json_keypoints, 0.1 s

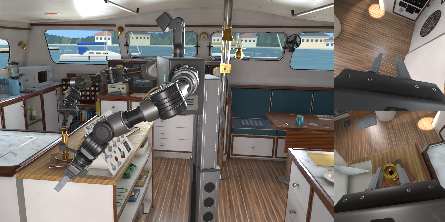R 674 -188 224, 20 64 -74, 95 -31 -1, 38. L 593 501 190, 63 -11 -77, -17 -99 0, 37. Camera 404 1560 707, -18 -96 -23, -98 18 1
{"right": {"points": [649.3, -264.5, 313.3, 645.9, -178.6, 224.7, 701.5, -196.7, 224.3]}, "left": {"points": [516.9, 514.1, 281.5, 588.1, 472.9, 189.6, 597.8, 529.1, 189.6]}}

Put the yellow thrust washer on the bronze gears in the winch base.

{"right": {"points": [649.0, -265.7, 302.7, 650.9, -180.9, 214.3, 697.5, -196.1, 214.2]}, "left": {"points": [515.5, 511.8, 283.3, 586.8, 470.8, 191.4, 596.5, 527.0, 191.5]}}
